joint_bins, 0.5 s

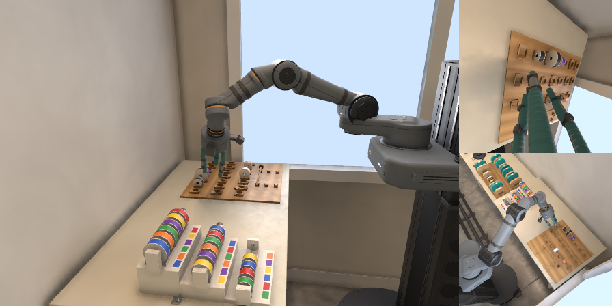R joints 16 -34 58 65 -53 70 -40, 718 -24 105, 19 -44 -88, 80 -45 40, 55. Torso joints 748. Base. Camera 434 1081 556, 18 -93 -32, -98 -19 -3

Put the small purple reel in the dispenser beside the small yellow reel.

120 177 159 75 120 129 86 109 128 128 128 128
